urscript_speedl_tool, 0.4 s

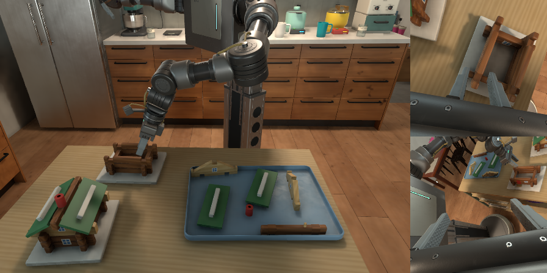R -327 118 1239, 59 59 -55, -81 38 -45, 110. L -230 516 805, -43 90 -3, -8 0 100, 33. Base. Camera 639, -1 51 86, 100 2 0

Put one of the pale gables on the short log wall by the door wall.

speedl(in_tool([0.000, 0.000, 0.000, 0.00, 0.00, 0.00]), a=5) # right
rq_move(0) # right
speedl(in_tool([-0.204, -0.063, -0.105, 0.27, -0.01, -0.58]), a=5) # left
rq_move(178) # left
set_base([0.000, 0.000, 0.000])
